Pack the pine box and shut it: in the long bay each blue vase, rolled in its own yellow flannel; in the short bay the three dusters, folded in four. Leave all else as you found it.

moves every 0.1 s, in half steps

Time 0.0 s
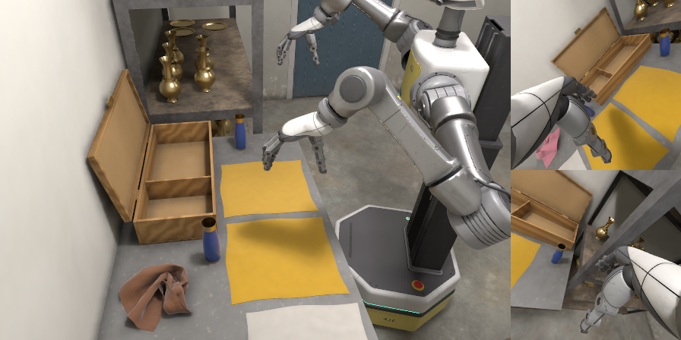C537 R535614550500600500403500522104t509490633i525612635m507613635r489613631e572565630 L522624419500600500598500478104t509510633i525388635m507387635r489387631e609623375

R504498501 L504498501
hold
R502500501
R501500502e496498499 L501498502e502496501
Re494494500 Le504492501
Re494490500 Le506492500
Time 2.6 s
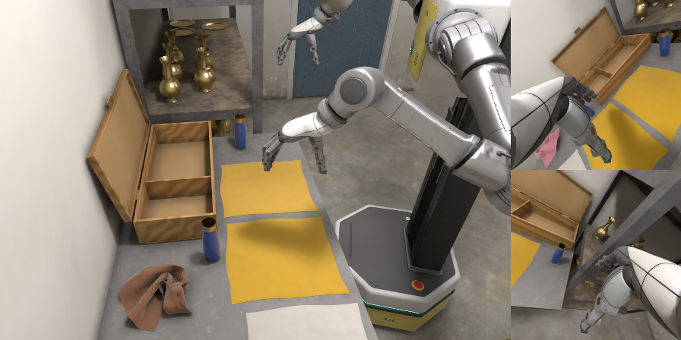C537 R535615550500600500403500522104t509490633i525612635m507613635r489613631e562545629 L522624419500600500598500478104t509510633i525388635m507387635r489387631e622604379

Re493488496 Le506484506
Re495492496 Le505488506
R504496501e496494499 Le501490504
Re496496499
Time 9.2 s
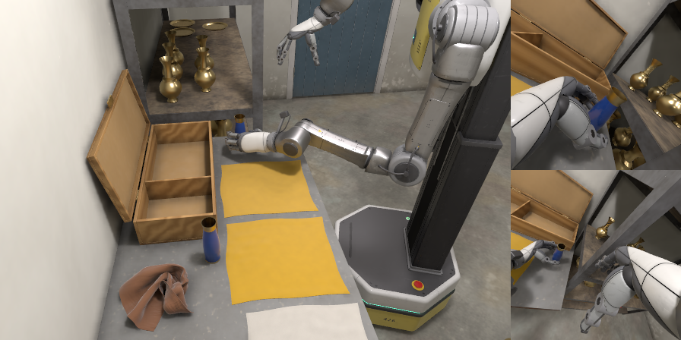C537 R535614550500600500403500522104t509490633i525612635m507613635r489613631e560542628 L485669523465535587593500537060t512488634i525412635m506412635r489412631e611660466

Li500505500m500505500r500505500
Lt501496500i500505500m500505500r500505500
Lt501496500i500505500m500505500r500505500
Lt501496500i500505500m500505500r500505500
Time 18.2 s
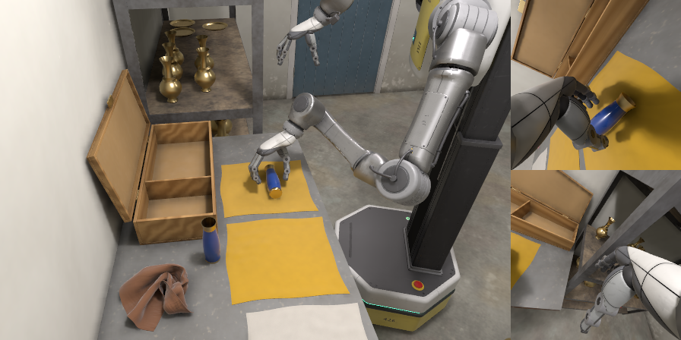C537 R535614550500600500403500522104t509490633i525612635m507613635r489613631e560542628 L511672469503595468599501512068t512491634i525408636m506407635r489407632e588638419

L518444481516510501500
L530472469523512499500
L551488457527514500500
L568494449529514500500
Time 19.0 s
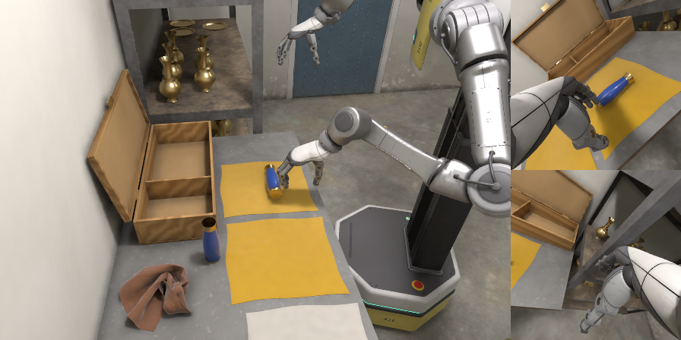C537 R535614549500600500402500522104t509490633i525612635m507613635r489613631e560542628 L531664454500600503600500492068t512491634i525408636m506407635r489407632e626621392

L534528479515508498500
L521522487509504498500
L510514495
hold
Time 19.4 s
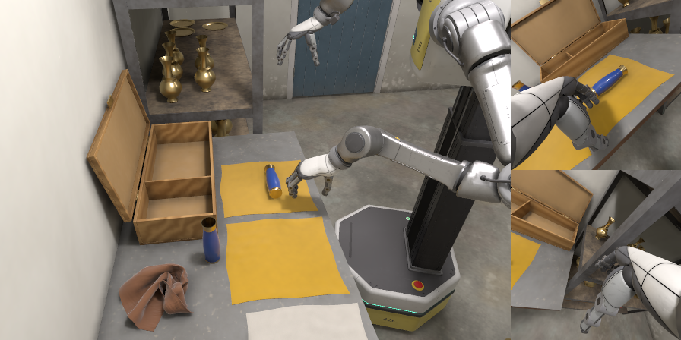C537 R535614550500600500403500522104t509490633i525612635m507613635r489613631e560542628 L538670450502599514599500487068t512491634i525408636m506407635r489407632e635617390

hold
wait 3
Lt500502500i499496500m500506499r500501500
Lt499507501i496490501m499523489r499517495
Lt498514500i494486500m499539470r499542476
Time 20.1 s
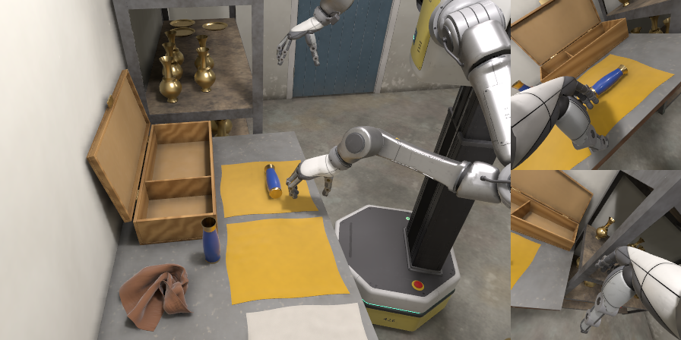C537 R535614550500600500403500522104t509490633i525612635m507613635r489613631e560542628 L538670450502599513599500487068t511494634i524403636m506415633r489411631e635617390

Lt498515499i494488499m500538457r500545455
Lt498512499i495490498m501523458r501531452
Lr502511467
Lm501501490
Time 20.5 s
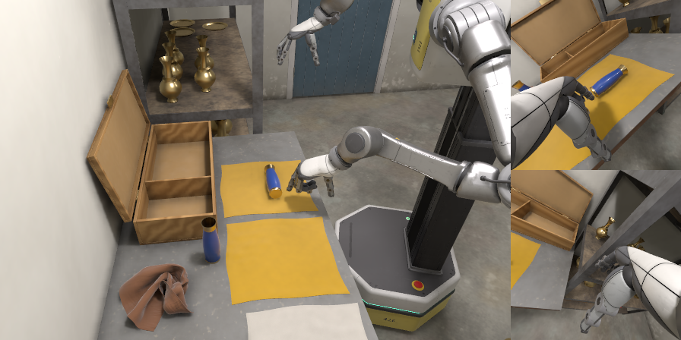C537 R535614550500600500403500522104t509490633i525612635m507613635r489613631e560542628 L538670450502599513599500487072t509509633i517389635m506453587r488456583e635617390

Lm500500496r501501493
Lr500499495
R504500499498502499500
R511506493491504495500
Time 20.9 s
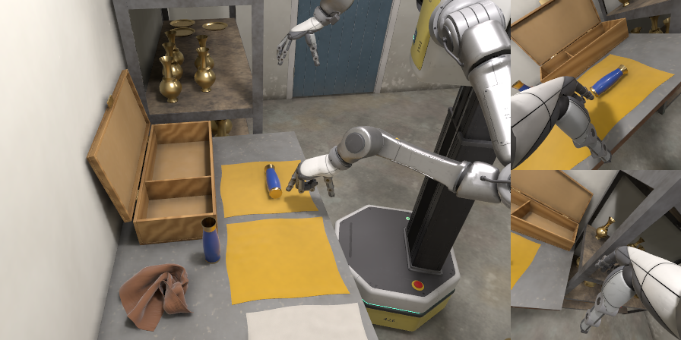C537 R535614549500600500403500522104t509490633i525612635m507613635r489613631e560542628 L538670450502599513599500487074t509510633i517388634m506453580r489457572e635617390

R517514484484508491500e499516504
R526520477475514486500e499516502
R533524466466520481500e500528508
R540524458459526475500e500538513
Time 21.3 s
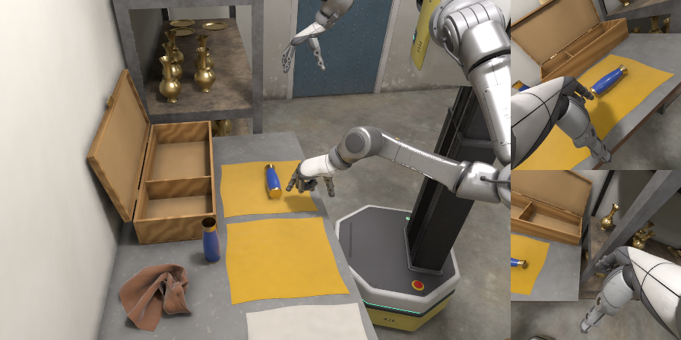C537 R539618544508599486405512529104t509490633i525612635m507613635r489613631e560547629 L538670450502599513599500487074t509510633i517388634m506453580r489456572e635617390

R549524450453534469500e500546513
R555522443447542461500e503552511
R557516436443550453500e504560514
R556506431442558445500e506568514
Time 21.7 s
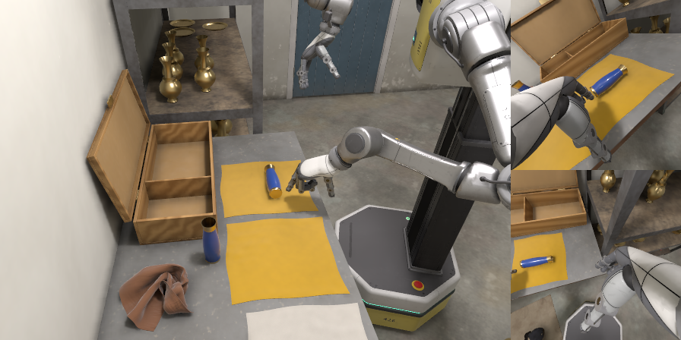C537 R552623529523579443428553544104t509490633i525612635m507613635r489613631e560557631 L538671450502599513599500487074t509510633i517388634m506453580r489456572e635618390

R557494429439566433500e511572518
R556484425436574420500e515580519
R551472421432578406500e521590519
R541468420431572402500e524596516
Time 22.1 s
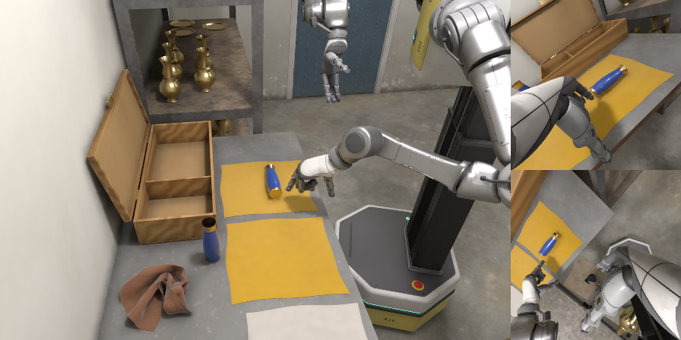C537 R563618511513531406495595531104t509490633i525612635m507613635r489613631e562573634 L538670450502599513599500487074t509510633i517388634m506453580r489456572e635617390

R521468429433558411500e526590510
R499470441435550424500e528586504
R475476453439552431500e530586505
R448480463442560430500e529586494
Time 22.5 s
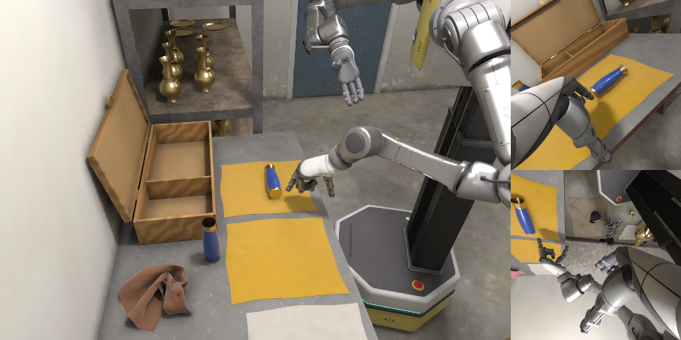C537 R562611498483492402549586484104t509490633i525612635m506613635r489613631e567590635 L538670450502599513599500487074t509510633i517388634m506453580r489456572e635617390

R420476467442568422500
R392474471440576409500
R372480480436578395500e531612440
R365506497434578388500e539616428
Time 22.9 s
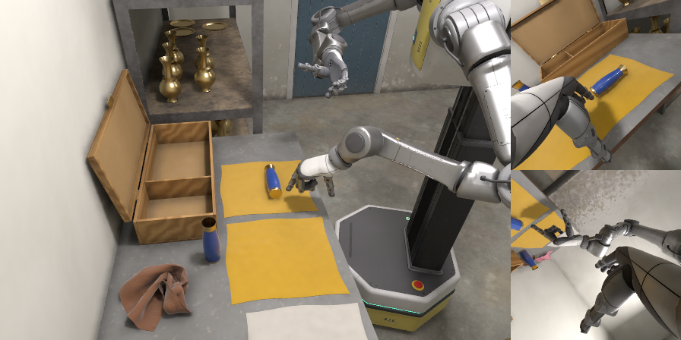C537 R536605492422488438560517422104t509490633i525612635m506613635r489613631e572609627 L538670450502599513599500487074t509510633i517388634m506453580r489456572e635617390

R375540512437578385500e543608421
R399572524442574386500e543596419
R427602526450570391500e545586420
R458620523457566395500e547576420
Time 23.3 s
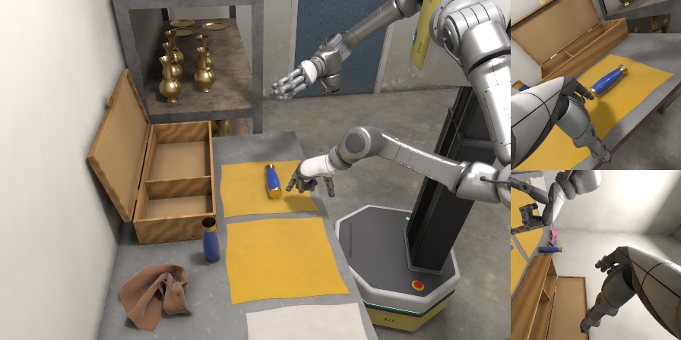C537 R514618496411539476506456410104t509490633i525612635m506613635r489613631e580629611 L538671450502599513599500487074t509510633i517388634m506453580r489456572e635617390

R488624517463560401500e547564422
R514622510470556407500e545554428
R534612504476548415500e541542433
R548600500483542426500e538534438
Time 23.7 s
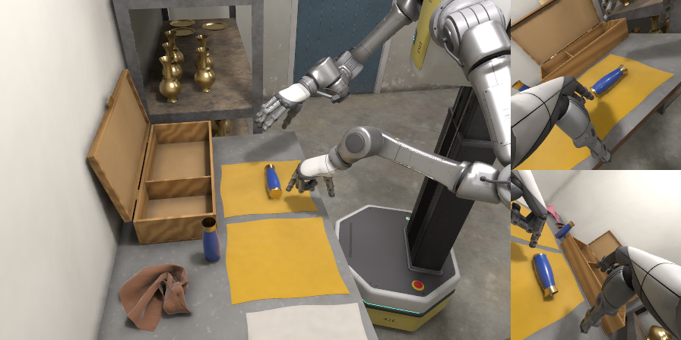C537 R515650499458590490431461439104t509490633i525612635m506613635r489613631e590640596 L538670450502599513599500487074t509510633i517388634m506453580r489456572e635617390

R553582497488534436500e531526447
R552564493492528445500e525520453
R546548493494522456500e520514462
R538534493497516468500e513508471
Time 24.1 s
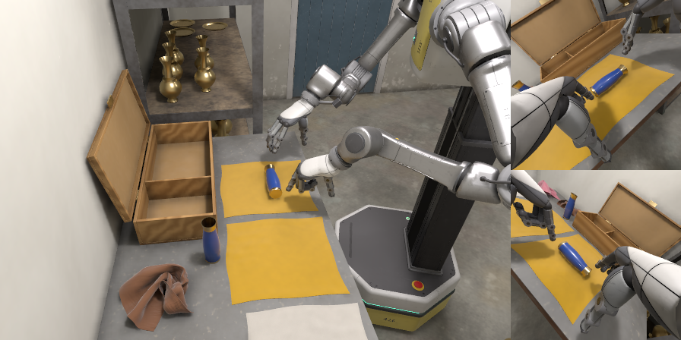C537 R527666498496599488410491458104t509490633i525612635m506613635r489613631e596645587 L538670450502599513599500487074t509510633i517388634m506453580r489456572e635617390

R528520496498510479500
R515508498499504489500
R506500502
hold
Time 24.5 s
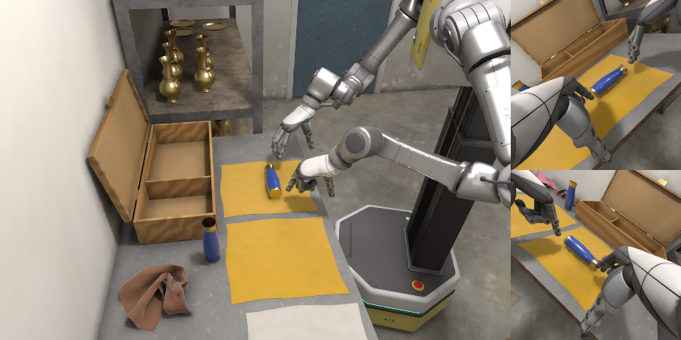C537 R531669497505599487407500462104t509490633i525612635m506613635r489613631e598646584 L538670450502599513599500487074t509510633i517388634m506453580r489456572e635617390

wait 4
R503496503
hold
hold
hold
Rm500499500
Ri498500500m499487501r500493501
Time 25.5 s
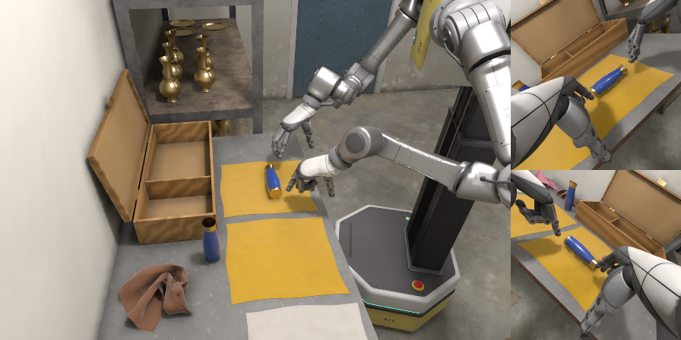C537 R531668497505599487407500462104t509490633i525612635m506613635r489613631e598646584 L538670450502599513599500487074t509510633i517388634m506453580r489456572e635617390

Ri495500500m498454486r499465497
Ri493500500m499442464r500435471
Ri494500499m501451451r500441448
Rm502478462r503468445
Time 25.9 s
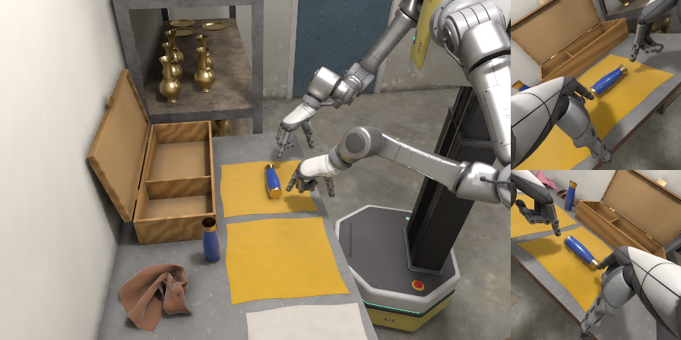C537 R531668497505599487407500462080t509490633i519612635m505560612r486561618e598646584 L538670450502599513599500487074t509510633i517388634m506453580r489456572e635617390

Rm501494482r501493467
Rm501498492
Rm500500495r500500497
Rt501505501i499500500 Lt501494501i500503501
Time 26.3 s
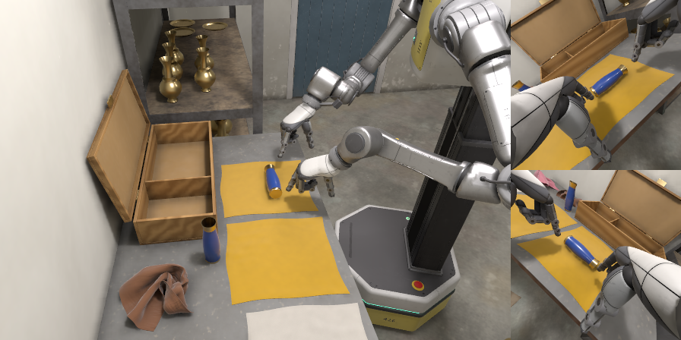C537 R531668497505599487407500462071t509490633i517608636m507547582r489543572e598646584 L538670450502599513599500487074t509510633i517388634m506453580r489456572e635617390

R502500501t501508501i499496500 Lt501491501i499506501
R502502501t502511501i500493500 L502500501t502489501i500509501
R502504501t502511500i500491500 L502502501t502489500i500510500
R502506501t502510499i500491499 L501504502t502490500i500510500
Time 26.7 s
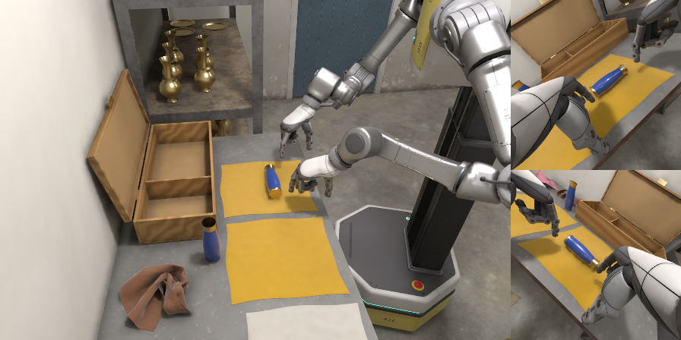C537 R531669497505599487407500462056t510501634i516600636m507547580r489544572e598646584 L538671450502599513599500487057t511498634i516398636m506453580r489456572e635617390

R502506501t502509500i500490500 L499506502t502490500i500510500
R502508501t502509500i500490500 L499506502t502490500i500511500
R500508500t502510500i500490500 L499506502t502489500i500511500
R500508500t502510500i500490500 L501506502t502490500i500511500
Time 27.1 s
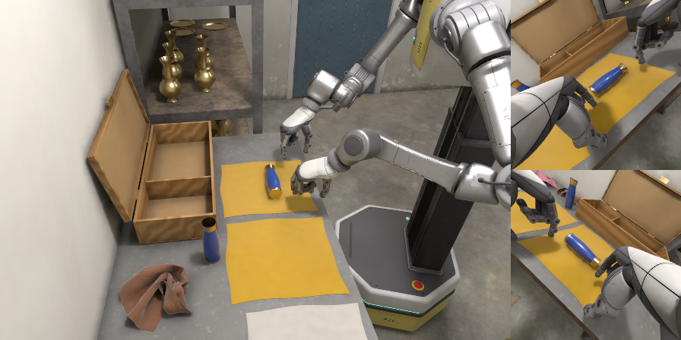C537 R531671497505599487407500462039t512513634i516588636m507547580r489544572e598647584 L537673450502599513599500487038t513486634i516411636m506453580r489456572e635619391

R500508500t502510500i500489500 L501506502t502491500i500511500
R502508501t501508501i500489500 L501506502t501492500i500511500
R502508501t501507500i500494499 L499506502t501493500i500505500
R500508500t500499500 L499506502t501495500i500506500
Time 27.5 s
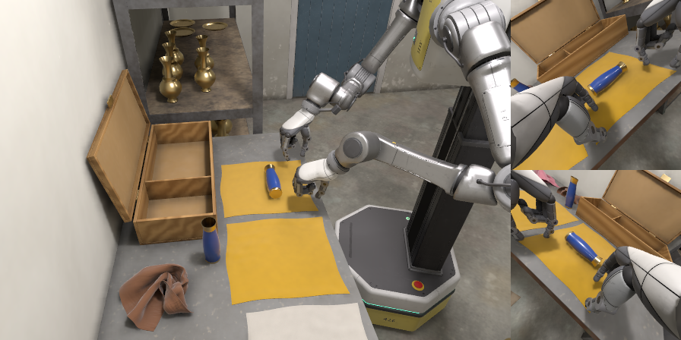C537 R531673497505599487407500462023t514523634i516577636m507547580r489544572e599647584 L537674450502599513599500487023t514477634i517422636m506453580r489456572e635620391

R500508500t500505498i501490498m500500499r500500498 L499504502t500499499i500506499r500500499
R502508501t500499500i499500500m500499500r500500499 L499504502t500501500i500502500r500501500
R502508501t500504500i499500500m500499500 L499506502t500499500i499501500
R500508500t500504500i500498500m500500501 L499506502t500495499i500505499r500500499
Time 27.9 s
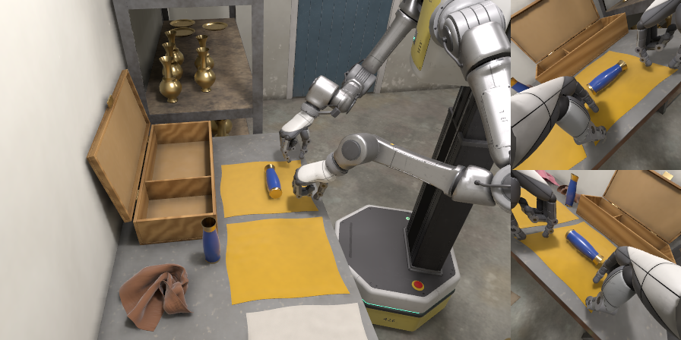C537 R531675497505599487407500462019t514525634i516573635m507547580r489544571e599647584 L536676450502599513599500487019t514474634i517426636m506453580r489457571e634621392

R500508500t501515497i502486497m500500497r500500498 L501506502t500500501i500501500r500499500
R502508501t500501500i500501500m500501500r500500501 L501506502t500500501
R502508501i499505501 L499506502t500501501r500500501
R500508500m500500502 L499504502
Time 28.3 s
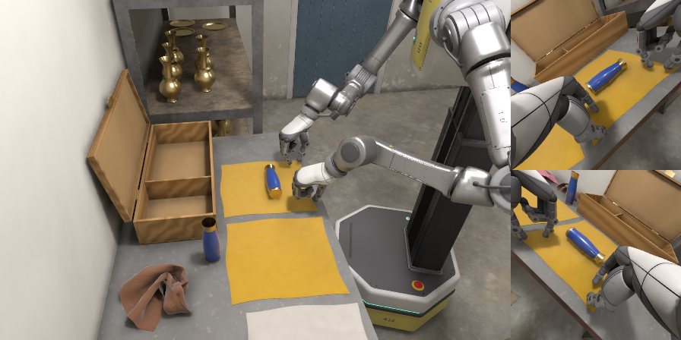C537 R530678496505599487407500462012t515530633i517570634m507547580r489544571e600648584 L536678451502599513599500487017t515473635i517427636m506453580r489456571e634622393

R500508500 L501506502
R502506501 L501506502
R502506501 L499504502
R502504501 L500502500
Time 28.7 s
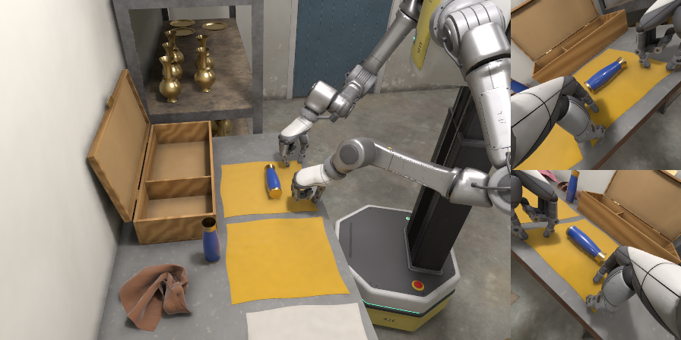C537 R530680496505599487407500462016t515528634i516573635m507547581r489544572e600648584 L535679451502599513599500487016t515472634i517427636m506453580r489456572e634623394

R502502501 L502502501
R502500501
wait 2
R501500502
L502500501
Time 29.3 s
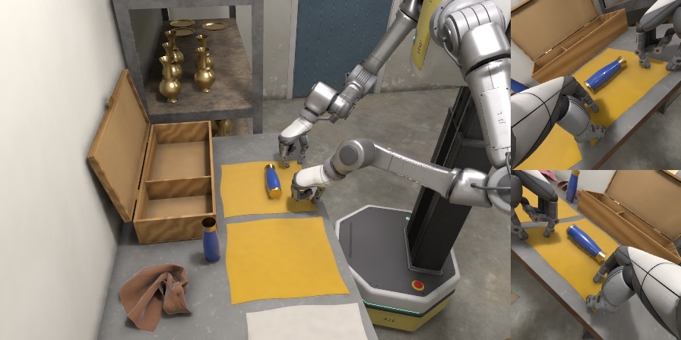C537 R530680496505599487407500462016t515528634i516573635m507547581r489544572e600648584 L535680451502599513599500487016t515472634i517427636m506453580r489456572e634623394

R500502500 L501502502
L499504502
Rt500500501 L499506502
R499504502
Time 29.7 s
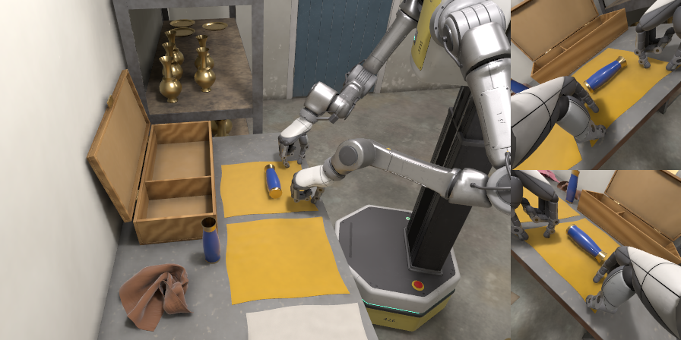C537 R530680496505599487407500462017t515527634i516573635m507547581r489544572e600648583 L535680451502599513599500487017t515473634i517427636m506453580r489456572e634623394

L500504500i499499500
R499504502t500501500
L500502500
hold
Lt500499499
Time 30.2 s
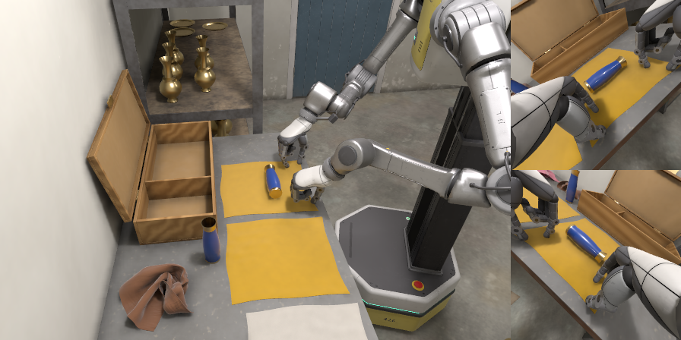C537 R530680496506599487407500462017t515527635i516573635m507547581r489544572e600648583 L535680451502599513599500487017t515473634i516427635m506453580r489456572e633623394

hold
Rt500502500 Lt500498499
Rt501505500i500498500 Lt501497500i500503500
R501502502t501507500i500496500 Li500504500
L502502501t500497501i500505500
Rt501506499i500496500 Lt500497501i500505500
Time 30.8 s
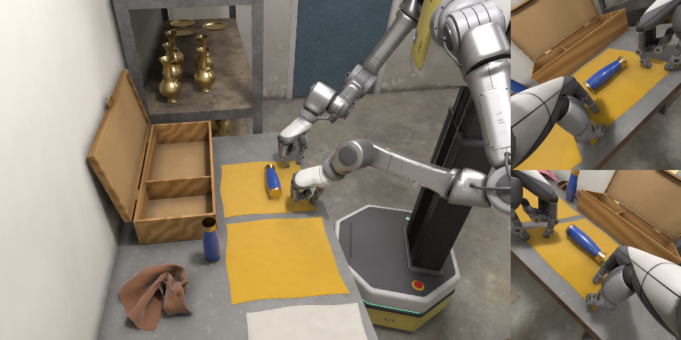C537 R530680496506599487407500462011t515531635i517570635m507547580r489544572e600648583 L535680451502599513599500487013t515470634i517429636m506453580r489456572e634623394

Rt501506499i500496500 Lt500496500i500505500
Rt501505500i500496500 L502502501t501495500i501506500
Ri500495500 Lt501494500i501506500
Rt500503500i500495500 L502500501i501506500
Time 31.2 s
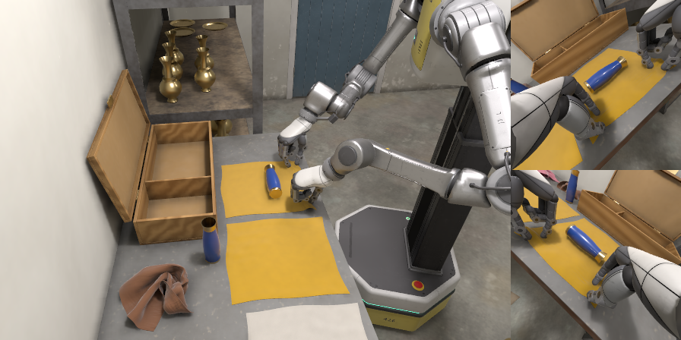C537 R530680496505599487407500462004t516536634i517566636m507547580r489544572e600648583 L535680451502599513599500487006t516466634i517435636m506453580r489456572e633623394

Rt501505500i501495500 Lt501495500i500506500
Rt501505500i501494500 L502502501t501495500i500506500
Rt501505500i501494500 Lt501495500i501507499
R501504502t501505500i501494500 Lt501494500i501508499
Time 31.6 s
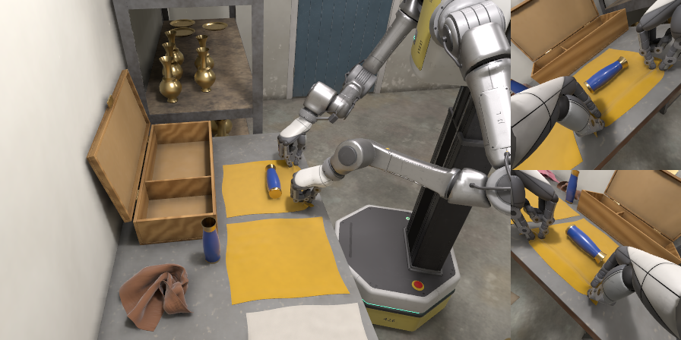C537 R530680496505599487407500462000t517541635i518561636m507547580r489544572e600648583 L535680451502599513599500487000t517461635i517441636m506453580r489456572e633623394

Rt501505500i501493499 Lt501494500i501507498
Rt501505500i501493499 Lt501494499i501506498
Rt501507500i501493498 Lt501493500
R501504502t501506499i500495499 Lt501492499
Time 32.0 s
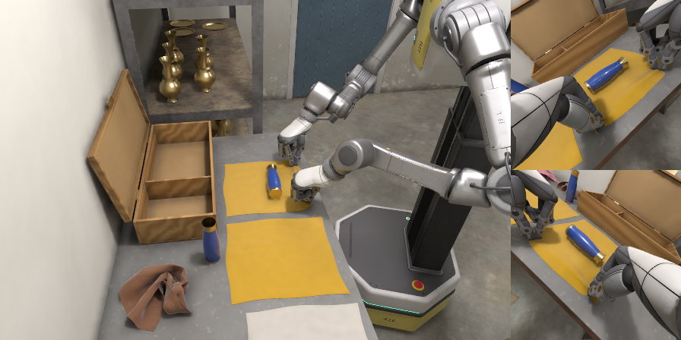C537 R530680496505599487407500462000t517543636i518557636m507547580r489544572e600648583 L535680451502599513599500487000t517459635i518447635m506453580r489456572e633623394

Rt502515495i502488496m500500498r500500498
R501504502t503523491i504480492m500500496r500500497 Lt501488496i501509497m500500499r500500499
Rt503526489i504476489r500500497 Lt503479492i503517493m500500497r500500497
R502502501t503525489m500500496r500500497 Lt503473489i504523489m501500496
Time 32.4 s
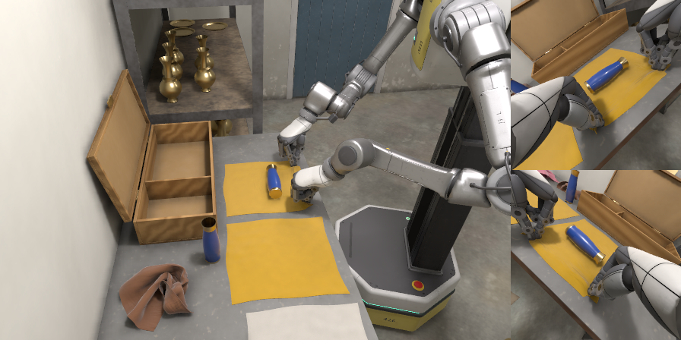C537 R529680496505599487407500462000t517545635i518555635m507547577r489544569e600648583 L535680451502599513599500487000t517458636i518447635m506453579r489456571e633623394

Rt503525489m500500497r500500497 L502502501t503473489r500500497
Rt503525490m500500497r500500497 L502500501t503473489m500500497r500500497
Rt503525490m500500497r500500497 Lt503473489m500500497r500500497
Rt503525490m500500497r500501497 Lt503473489m500500497r500500497
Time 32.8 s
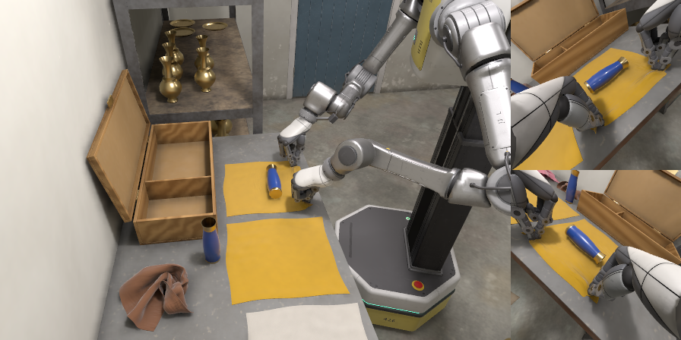C537 R529680496505599487407500462000t517545635i519555636m507547573r489544565e600648583 L535680451502599513599500487000t517458636i519448635m507453574r489456567e633623394

Rt503525490m500500497r500501497 Lt503473489m500500497r500500497
R503504503t503525490m500500497r500501497 L504502501t503473489m500500497r500499497
Rt503525490m500501497r500501497 Lt503473489m500500497r500499497
Rt503525490 Lt503473489m500500497r500499497
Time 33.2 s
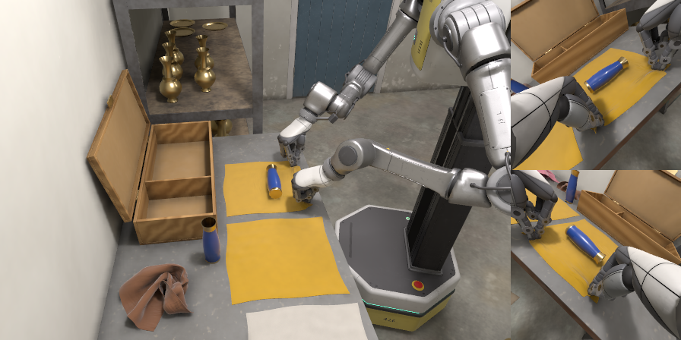C537 R530680496505599487407500462000t518545635i519555636m507547569r489545562e600648583 L535680451502599513599500487000t517457636i519448635m507453571r489456563e634623394

Rt503525490r500501499 Lt503474489m500499498r500499498
Rt503525490m500501499 Lt503474489m500499498
Rt503525490 Lt503474489m500499499r500498499
R502502501t503525490 Lt503474489m500499499
Rt503525490 L501500502t503474489
Rt503525490 Lt503474490
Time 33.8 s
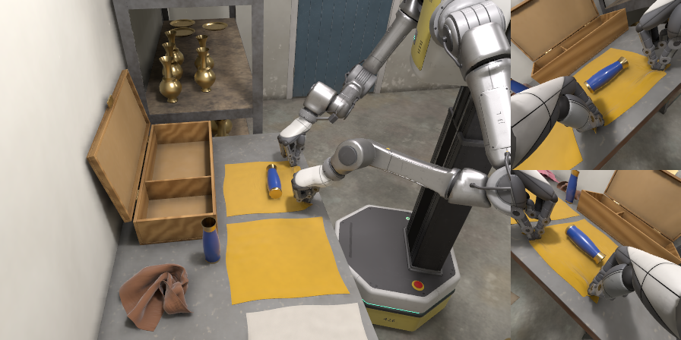C537 R529680496505599487407500462000t517545635i519555636m507549568r489546561e600648583 L535680451502599513599500487000t517458635i519448635m507451568r489453560e634623394

Rt503525490 Lt503473489
Rt503525490 L502500501t503473489
Rt503525490 Lt503473489
R501500502t503525490 L502498501t503473489
R501494502t503525490e488494507 L502492501t503473489
R501482502t503525490e474486515 L500480500502502501500t503473489
R498466501t503525490e466480515 L498466499t503473489
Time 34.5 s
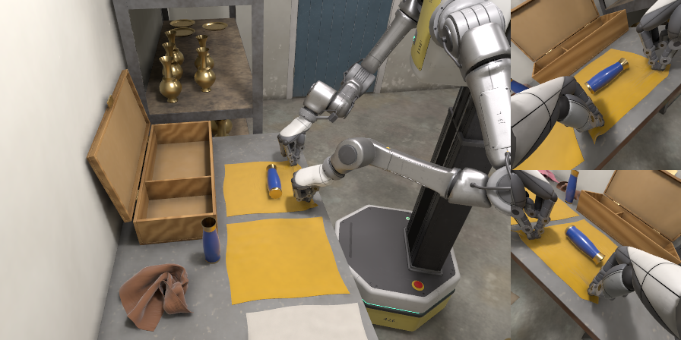C537 R529678496505599487407500462000t517545635i519555636m507549568r489546561e598646585 L535678451502599514599500486000t517458635i519448635m507451568r489453560e633622393

R493458502t503525490e469480505 L494458500t503473489
R487458500t503525490 L490460499t503473489
R480462498t503525490 L482464499t503473489
R471468498t500502499i499499500m500499502r500500502e467474492 L473468498t501496499i499497501m500501504r500502504
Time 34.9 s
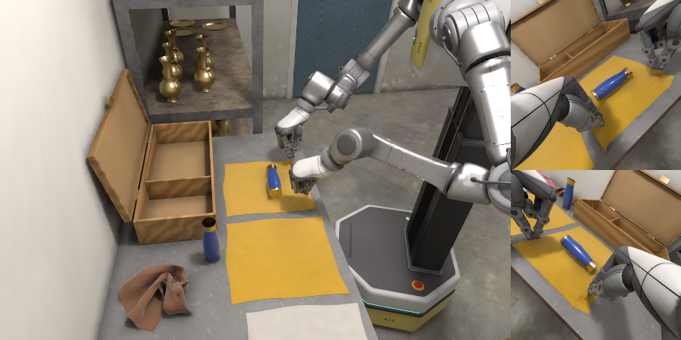C537 R526670496505599487407500462000t517545635i519555636m507549568r489546561e592643585 L532670450502599514599500486000t517458635i519448635m507451568r489453560e629618390

R470474497m500499506r500498505e458468500 L470472497m500502507r500503506
R475482499t501503499m500499508r500498507e463470505 L475480499m500501509r500503508
R487490500500500500500t501506498i501496499m500499507e475480505 L487488500t502491497i501505498m500500505r500501504
R498494501t501505498i501498499r500499503 L498494501t501495498i501503499r500500502
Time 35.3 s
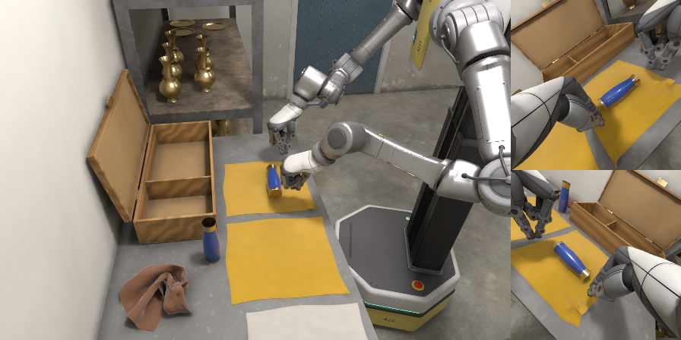C537 R521667495506599487407500462000t517543635i518555636m507547575r489544567e585637586 L526666449502599514599500486000t517457635i518444636m507453576r489456568e624615388

Ri500498500m500500503r500500502 Lt501495498m500500501
Rt501504499r500500502 Lt501494498i500505498m500501500
Rm500500502r500500502 Li500505498m500500499r500500499
Rt501507498i501495498m500500499r500500499 Lm500500498r500499498
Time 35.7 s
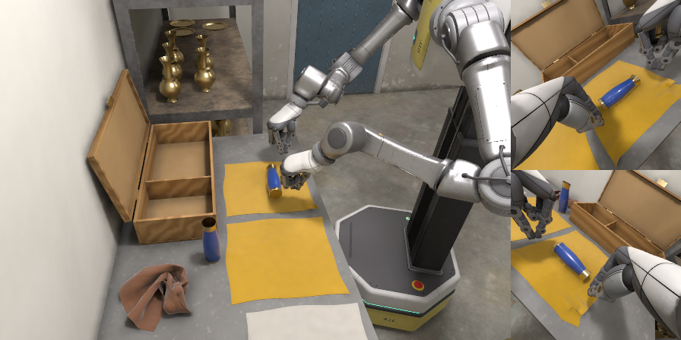C537 R521666495506599487407500462000t517543635i518556636m507547578r489544569e585637586 L526666449502599514599500486000t517457635i518444635m507453576r489456568e624616388

Rm500500497r500500498 Lm500500498
Rr500500497 Li501504499m500500498
Rt501504498i501496499 L504498501499500502500t501496498i501503499m500500499
R506498502499500502500t498491500i499509502m500500501r500500501 L508498502t498508500i499490502m500500501r500501501
